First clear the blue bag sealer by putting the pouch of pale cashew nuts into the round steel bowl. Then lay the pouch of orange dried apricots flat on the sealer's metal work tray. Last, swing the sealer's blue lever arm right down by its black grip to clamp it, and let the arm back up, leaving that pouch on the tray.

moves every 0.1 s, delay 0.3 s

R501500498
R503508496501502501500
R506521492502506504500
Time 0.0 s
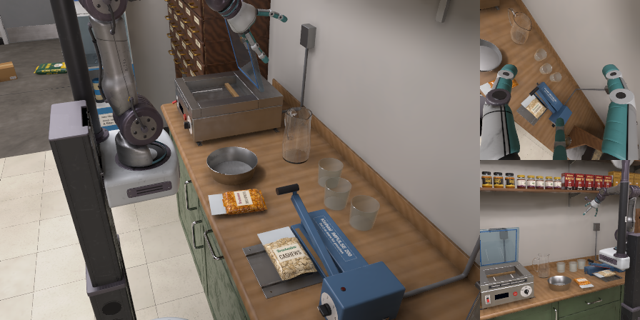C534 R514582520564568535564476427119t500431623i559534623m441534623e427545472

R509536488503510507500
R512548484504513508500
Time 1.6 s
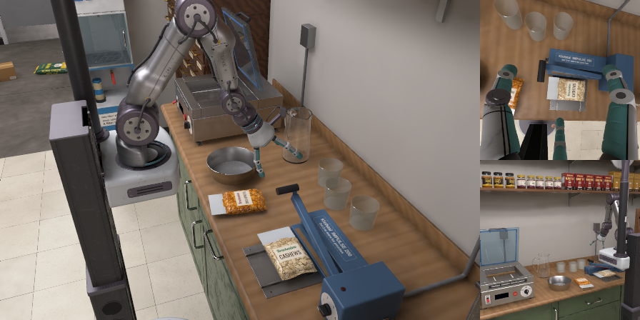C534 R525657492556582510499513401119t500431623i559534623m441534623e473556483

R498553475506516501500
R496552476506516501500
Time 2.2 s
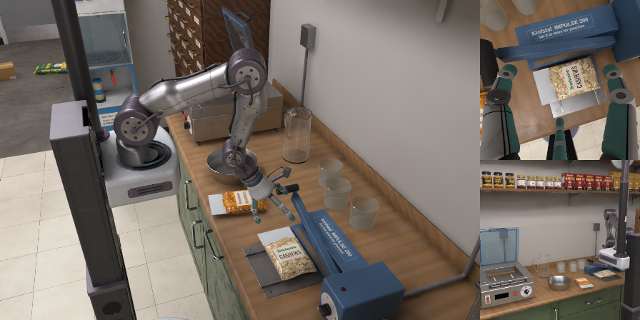C534 R524695477554584500460526412119t500431623i559534623m441534623e502588476

hold
hold
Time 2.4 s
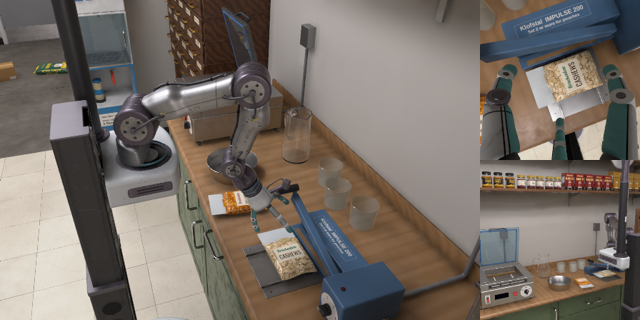C534 R524700475554584499456527414119t500431623i559534623m441534623e505595474

R500499499500500500500
hold
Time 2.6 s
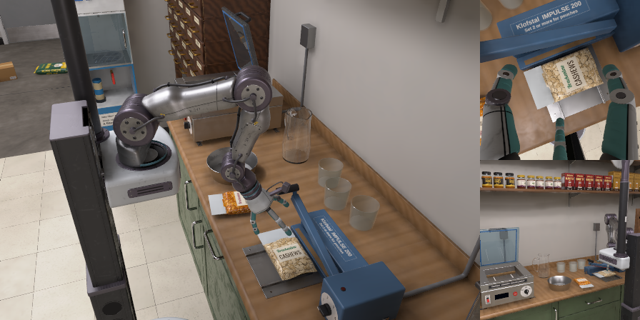C534 R524701474554584499454528415119t500431623i559534623m441534623e505597474

hold
R500499498
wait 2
R500501498500500501500
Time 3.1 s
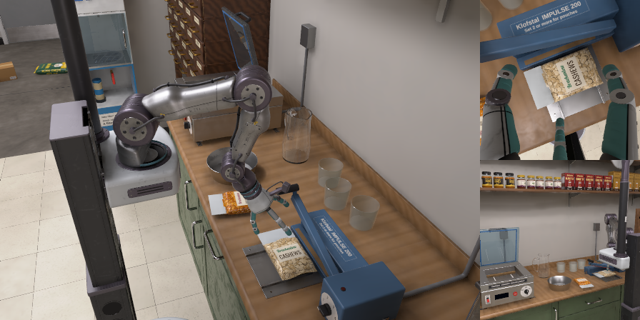C534 R524701474554584499454528415119t500431623i559534623m441534623e505597474

R506508492501503507500
R512516486502506513500
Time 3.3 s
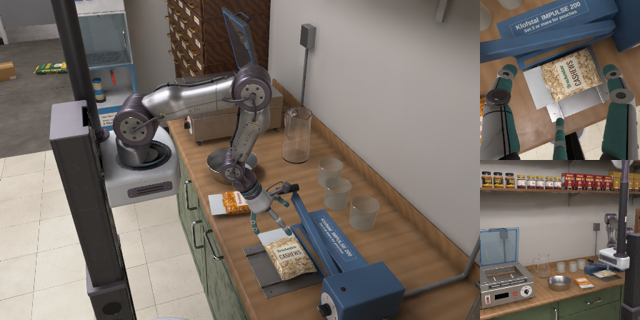C534 R524701474554584498454528415119t500431623i559534623m441534623e505597473

R516522480502507518500
R518526477503508521500
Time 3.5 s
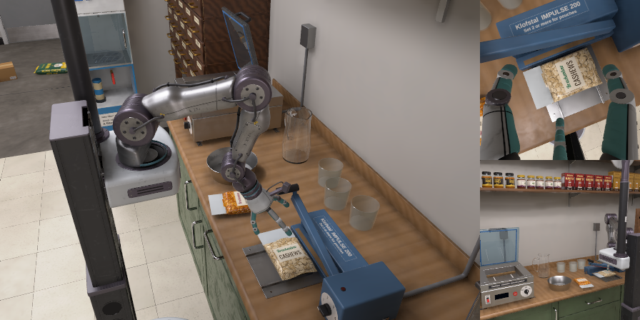C534 R524701474554584498454528415119t500431623i559534623m441534623e505597473

R517528481503507519500
R513529487502504516500
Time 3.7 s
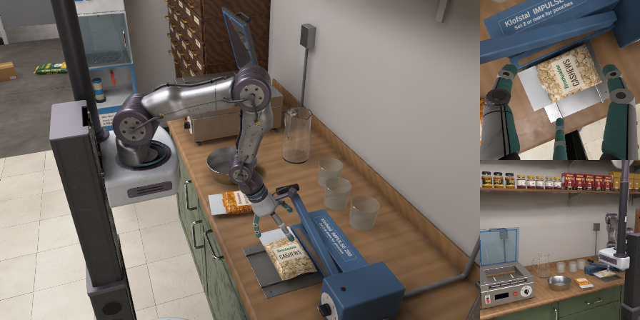C534 R526705471545589497448524418119t500431623i559534623m441534623e505597471

R508529494502502511500
R504527499501501507500
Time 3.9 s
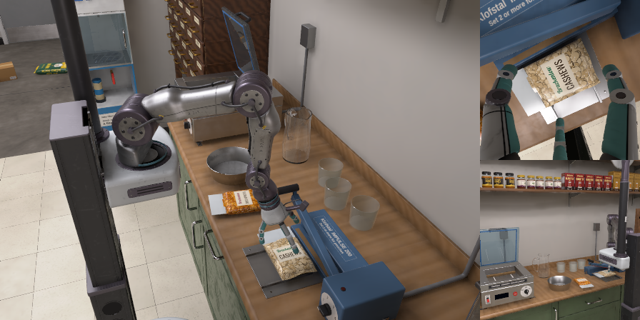C534 R530711466531595497440517422119t500431623i559534623m441534623e506599468

R502522500
R501517500500500501500
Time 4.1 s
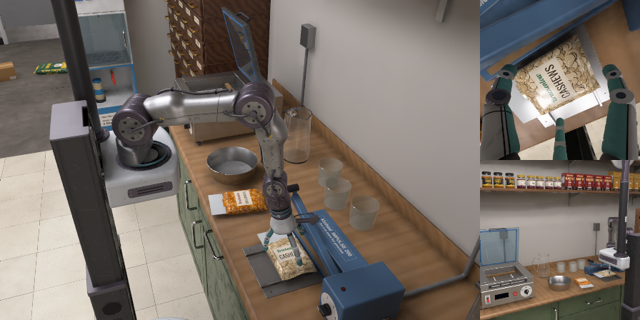C534 R533718463519598498436510424119t500431623i559534623m441534623e507606466

R500510500
hold
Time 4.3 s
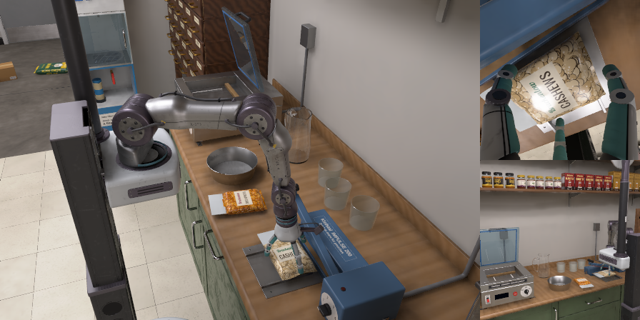C534 R534722463514599498435508425119t500431623i559534623m441534623e508613466

hold
hold
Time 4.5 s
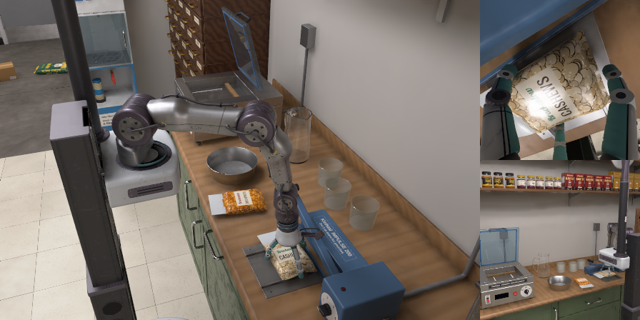C534 R535728463512599498435506425119t500431623i559534623m440534623e508617466

hold
hold
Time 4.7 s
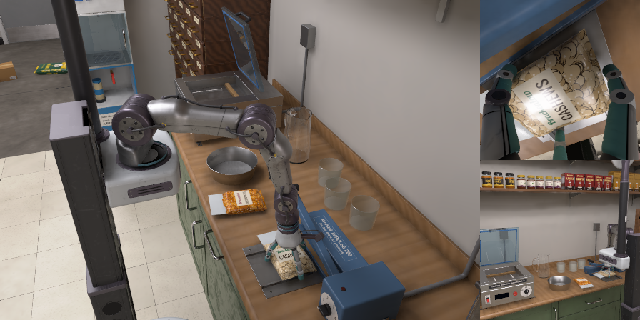C534 R534729463511599498435506425119t500431623i559534623m440534623e508618466

hold
R498500500
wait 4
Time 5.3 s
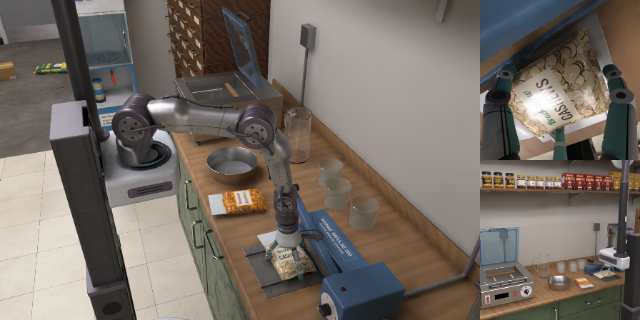C534 R534729463512599498435507425119t500431623i559534623m440534623e508618466

Rt500501500i499499500m501499500
Rt500512500i490494500m511494500
hold
Rt500512500i490494500m510494500
Rt500504501i489494500m511494500
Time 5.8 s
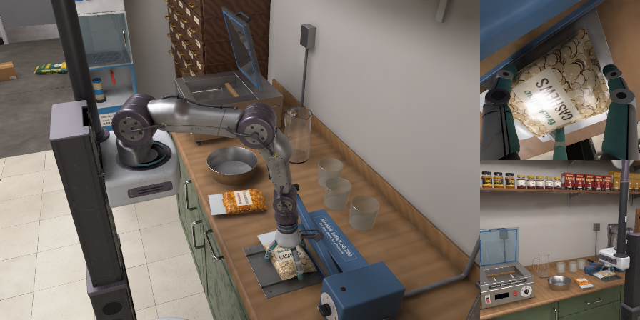C534 R534729463512599498435507425119t500432623i559534623m441534623e508618466

Rt500496501i488493501m501500501
Rt500501501i495497501m505497501
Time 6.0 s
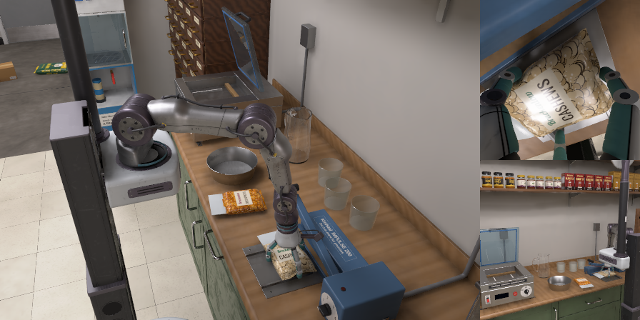C534 R534729463512599498435507425110t500438623i553531623m447531623e508618466

Rt500510502i490494502m512493502
Rt500516502i484491502m520488502
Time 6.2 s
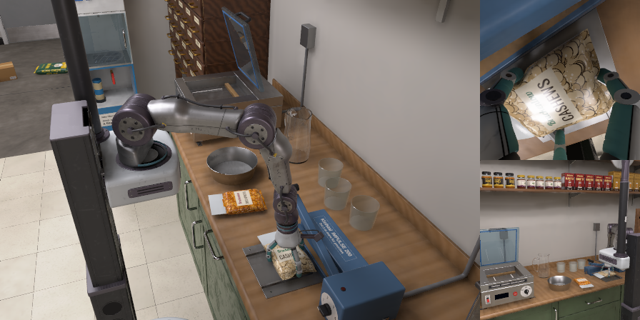C534 R534729463512599498435507425105t500440623i551529623m449529622e508618466

Rt500516502i482490501m520488501
Rt500514501i483490500m518490500
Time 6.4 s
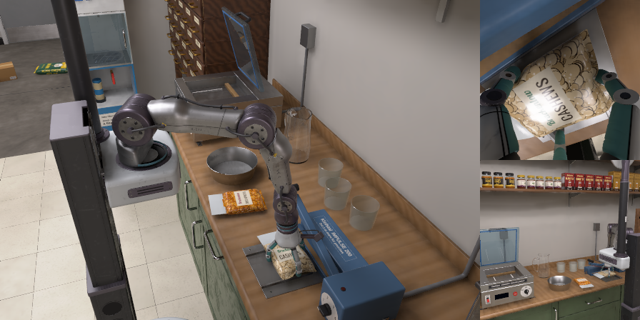C534 R534729463512599498435507425106t500437623i549528623m448530623e508618466

R499495499t500513500m516491499
R497487498500500499500t500513500i485491499m515491499
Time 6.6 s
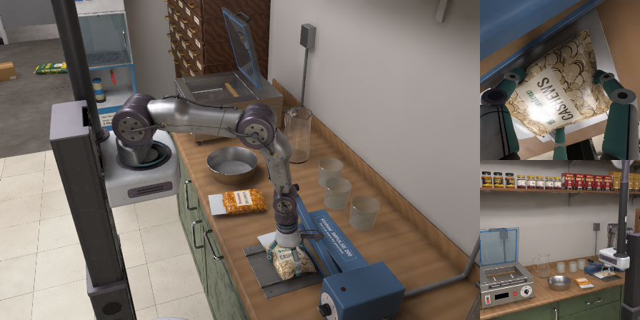C534 R534729463512599498435507425096t500442624i545526624m454526624e508618466

R492478497499501495500t500513499i484491498m516491498
R484470495499502491500t500514499i483490498m517490498
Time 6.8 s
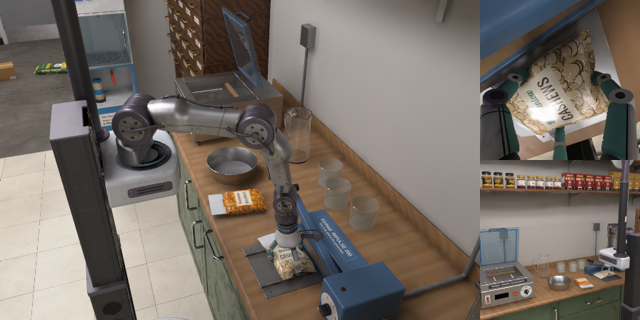C534 R534729463512599498435507425089t500445624i543525624m457525624e508618466

R477464496498502487500t500514499i483490498m517490498
R472463499498500485500t500515499i483490498m517490498
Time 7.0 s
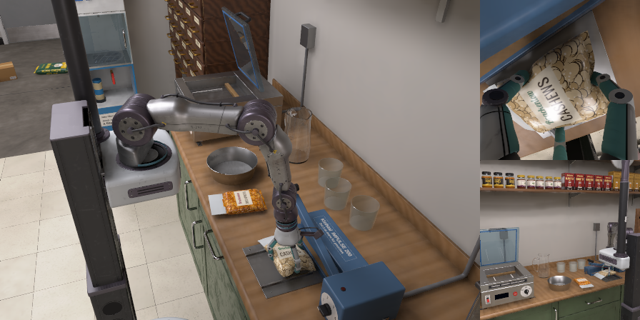C534 R534727463512599498435507425086t500447624i542524624m458524623e508615466

R468468512498496486500t500515499i483490497m518490498
R465476528498491488500t500515499i483490497
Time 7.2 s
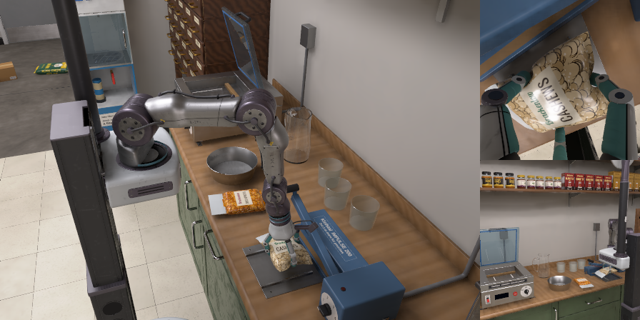C534 R530718462521598497434512426081t500449624i539523623m460523623e507608465

R465482539499487489500t500515499i483490497m518490497
R466485544500484490500t500513499i486492498m515491498
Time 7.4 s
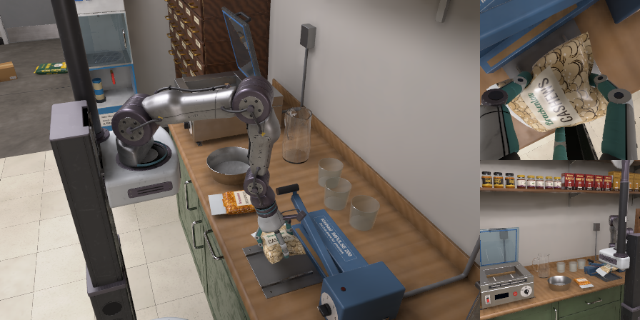C534 R526712462530595495435517425079t500450623i538522623m461522623e505600464

R476487549501483491500t500510500i489494499m512493499
R491488555503482493500t500508500i492495499m509495499
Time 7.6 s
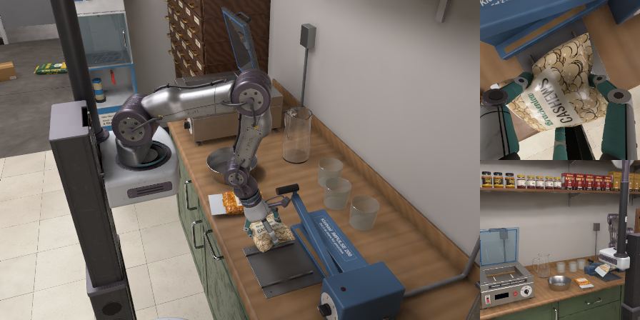C534 R516705470541591497445522420076t500452623i537521623m463522623e505597468

R496490560503481495500t500506500i494496500m507496500
R492492564504480497500t500506500i495497500m506496500
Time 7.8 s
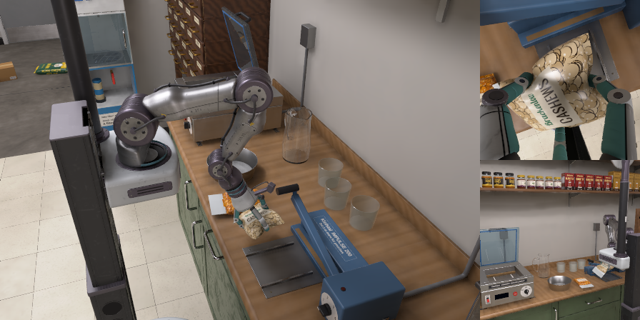C534 R510702479548588502457525414075t500453623i536521623m463521623e506599476

R484493563503479499500t500506500
R477495560502479500500t500511500i488493499m513492499
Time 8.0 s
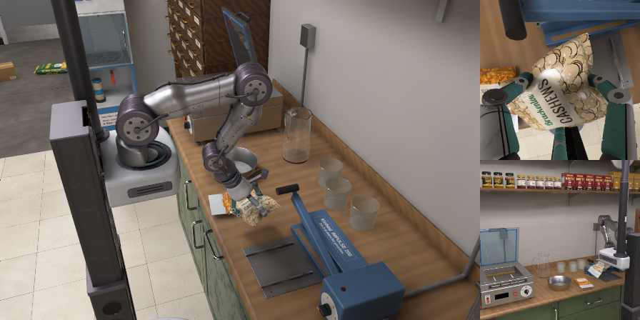C534 R509700491551585510470529409077t500452623i537522623m462522623e505600487

R474495556502479500500t500515499i482490497m519489497
R475494553501479499500t500517499i481489497m521488497
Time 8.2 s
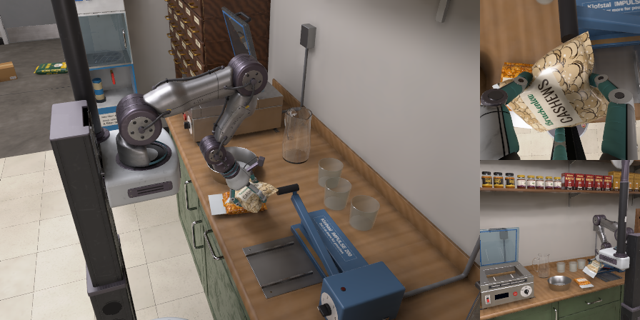C534 R508699501551584518481531407080t500451623i539522623m460523623e502599499

R479495553501480500500t500515499m519489497
R485496557500481500500t500511499i488493498m513492498
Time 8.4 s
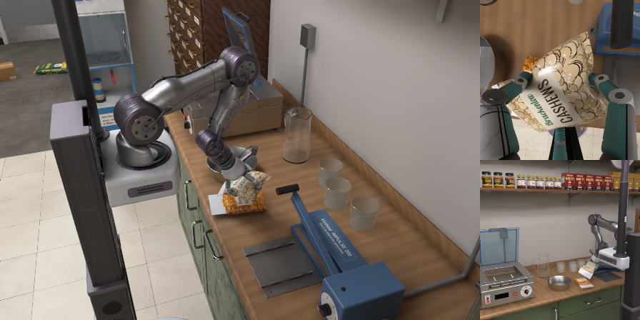C534 R502697517546584528500532405079t500451623i538522623m461523623e497597510

R490498559499483500500t500508499i491495499m510494499
R493500559499485501500t500506500i493496500m508496500
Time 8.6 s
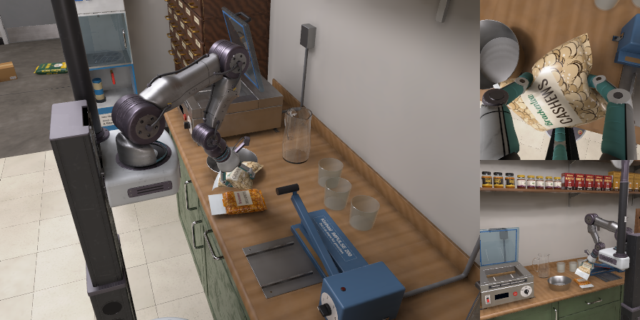C534 R497696528542584535515532406073t500453623i536521623m464521623e490595519

R494502557498487502500t500506500i495497500m507496500
R496503556497489502500t500505500i495497500m506496500
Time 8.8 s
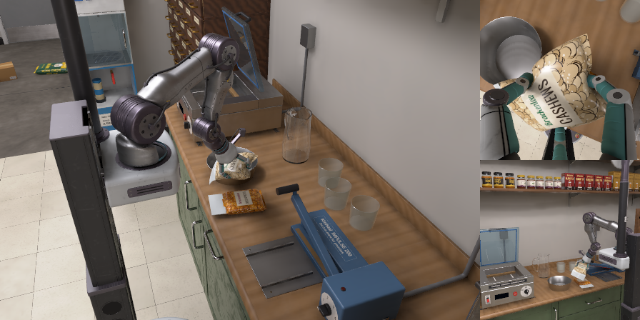C534 R495696538538584539524532408073t500454623i535520623m464521623e483592525

R497505555497490502500t500507500i493496499m509495499
R498506553496491502500t500511500i487493499m514492499
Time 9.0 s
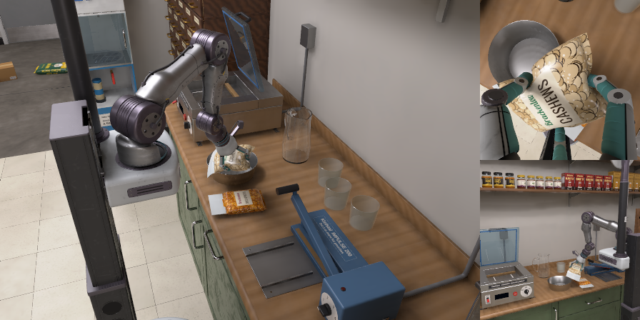C534 R493697554532585542536530412077t500452623i537521623m462522623e478591529

R499506544496493502500t500515499i483490497m518490497
R499504532498496501500m518490497
